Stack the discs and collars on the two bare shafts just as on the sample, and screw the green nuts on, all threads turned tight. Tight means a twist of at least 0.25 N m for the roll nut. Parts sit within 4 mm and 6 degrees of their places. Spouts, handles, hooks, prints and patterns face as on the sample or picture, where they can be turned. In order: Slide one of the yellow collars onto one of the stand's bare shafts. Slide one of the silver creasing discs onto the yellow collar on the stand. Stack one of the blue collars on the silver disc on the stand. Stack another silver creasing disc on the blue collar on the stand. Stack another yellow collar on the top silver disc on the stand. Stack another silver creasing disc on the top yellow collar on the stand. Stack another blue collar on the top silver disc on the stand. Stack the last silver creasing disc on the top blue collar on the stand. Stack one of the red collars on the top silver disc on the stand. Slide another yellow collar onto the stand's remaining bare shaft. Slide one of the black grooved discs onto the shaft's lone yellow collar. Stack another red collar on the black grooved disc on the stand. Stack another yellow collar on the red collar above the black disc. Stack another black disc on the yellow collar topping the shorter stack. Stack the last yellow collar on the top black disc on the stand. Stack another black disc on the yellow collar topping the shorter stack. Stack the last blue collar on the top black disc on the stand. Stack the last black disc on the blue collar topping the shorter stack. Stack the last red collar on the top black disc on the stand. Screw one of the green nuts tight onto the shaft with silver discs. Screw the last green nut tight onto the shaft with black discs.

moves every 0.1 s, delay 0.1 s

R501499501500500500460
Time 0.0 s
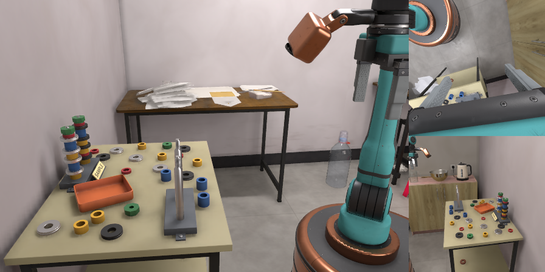C521 R580539384500600500499500400110

R498501506500500500460
R492505513500500499460
R484511524500500498463
R476517535500500496500
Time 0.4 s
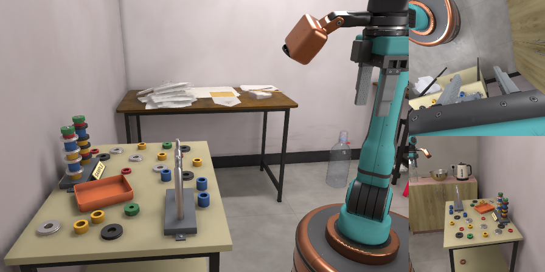C521 R578540387501600500499500400057

R470522543500500496500
R466525548500500495500
R465526550500500495500
R464527551500500495500
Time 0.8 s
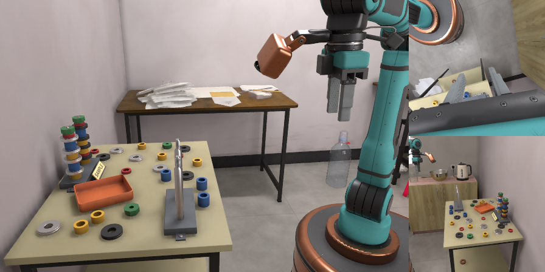C521 R568548400506600500499500400048

R464526551500500496500
R464527551500500496500
R464526551500500496500
R464527551501500495500
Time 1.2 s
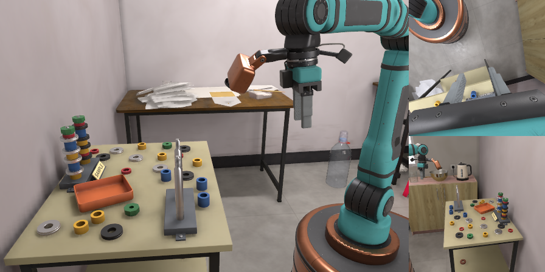C521 R556557416512599499499499400048

R463527552501500495500
R463527552501500495500
R464526551500500496500
R464526551500500496500
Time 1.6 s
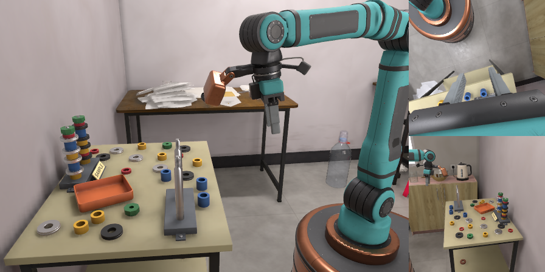C521 R544566433518598500499500400048

R464527551500500495500
R463527551501500495500
R463527551501500495500
R463527551501500496500
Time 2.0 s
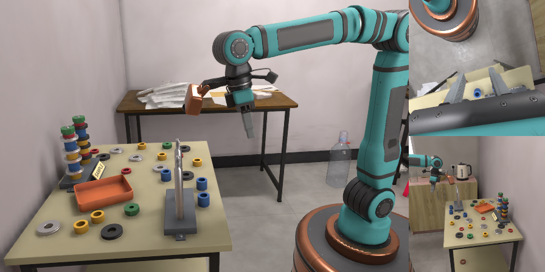C521 R532575449524597499499499400048

R464527551500500496500
R464527551500500495500
R464528551501499495500
R464528550501499495500
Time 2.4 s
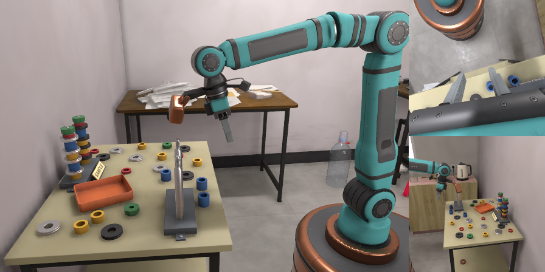C521 R520584466529596499499499400048

R464529550501500495500
R464530549500500495500
R465531548500500495500
R467532545500500496500
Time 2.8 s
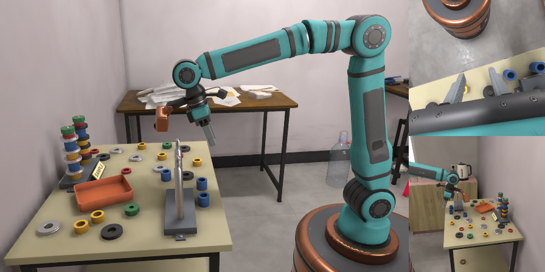C521 R507594482535594499499499400048

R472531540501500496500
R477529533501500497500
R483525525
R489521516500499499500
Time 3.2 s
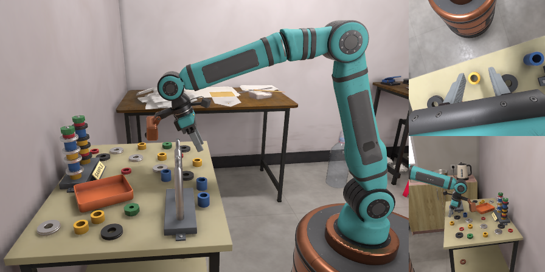C521 R498605494540592499499500400048

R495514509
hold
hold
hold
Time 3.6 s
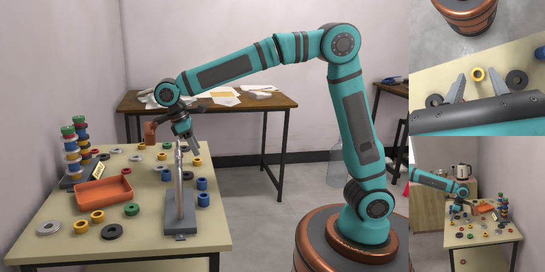C521 R496609498540591499500500400048

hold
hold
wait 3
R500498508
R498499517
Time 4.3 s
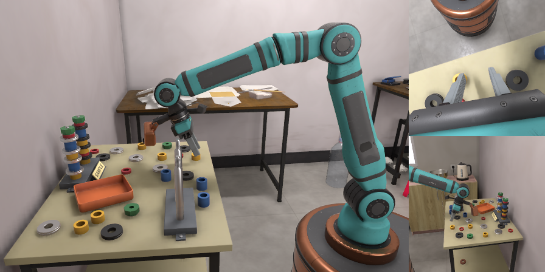C521 R496610498540592500500500400048

R496499527
R495499530
R496499528
R497499521
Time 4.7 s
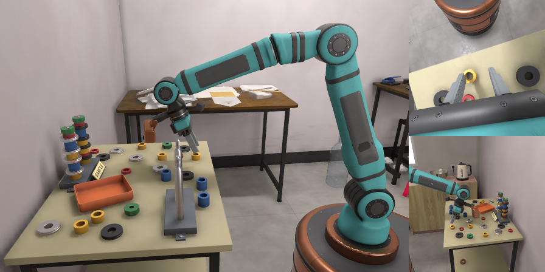C521 R494610506540592499500499400048

R499499513
hold
hold
hold
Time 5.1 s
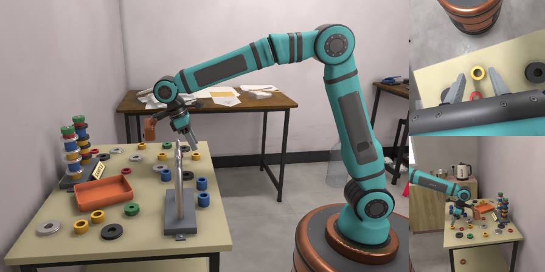C521 R494610510540592499500499400048

R501508500
R501518501
R501523501
R501521500
R501513500
